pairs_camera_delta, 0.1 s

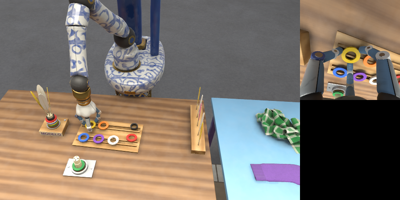R -287 115 1124, -1 73 69, 96 21 -20, 46, tips 0 -29 147, 29 17 146, -26 16 146. Base. Camera 885, 1 -72 -69

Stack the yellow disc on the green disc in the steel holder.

position x=+0 y=-6 z=-6 grip=-16 thumb thumb_x=+0 thumb_y=+4 thumb_z=-2 index index_x=-8 index_y=-4 index_z=-2 middle middle_x=+4 middle_y=-3 middle_z=-2 | base forward=+0 left=+0 turn_left=+0.0
